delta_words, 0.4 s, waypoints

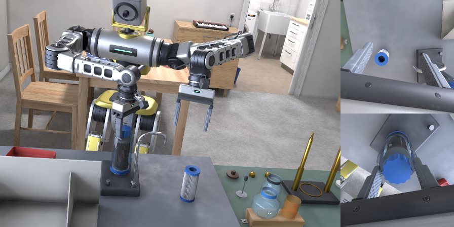R -83 592 1163, 0 100 0, -50 0 -87, 57. L 132 474 1026, -5 94 -34, -99 0 15, 85. Base. Camera 796, 6 40 92, 99 -14 0

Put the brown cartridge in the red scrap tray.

R right 0 cw 7 close 1 B500500500
